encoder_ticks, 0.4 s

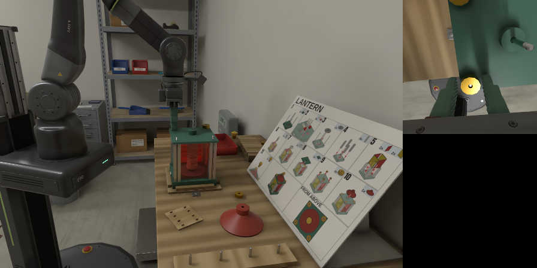R joints -22 22 107 0 51 -1, 422 75 168, 0 0 -100, 40 -92 0, 32. Torso joints 479. Base. Camera 688 -660 406, -22 92 -32, 97 24 3
1799,2297,3266,2049,2627,2031,32,479,0,0,2048

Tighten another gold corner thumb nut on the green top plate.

1802,2298,3264,2051,2630,1447,32,479,0,0,2048
